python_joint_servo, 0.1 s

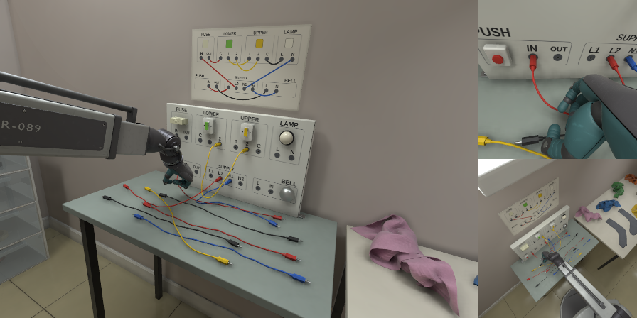R joints -17 76 67 13 -44 28, 637 246 836, -16 47 -87, 97 -11 -23, 7, tips 18 29 104, 18 66 105, 6 37 87, -9 31 78, -19 32 70. Torso joints 667. Base. Camera 239 -446 1191, 70 65 -29, 70 -71 8
arm.servo_j([-0.289, 1.318, 0.067, 0.235, -0.771, 0.489])
arm.gripper.move(0.007)
arm.move_thumb(0.018, 0.029, 0.104)
arm.move_index(0.018, 0.066, 0.105)
arm.move_middle(0.006, 0.037, 0.087)
arm.move_ring(-0.009, 0.031, 0.078)
arm.move_little(-0.019, 0.032, 0.070)
torso.move(0.667)
base.move(0.000, 0.000, 0.000)

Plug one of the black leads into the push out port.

arm.servo_j([-0.271, 1.307, 0.068, 0.315, -0.767, 0.252])
arm.move_index(0.018, 0.065, 0.105)
arm.move_ring(-0.009, 0.031, 0.077)
arm.move_little(-0.018, 0.033, 0.070)
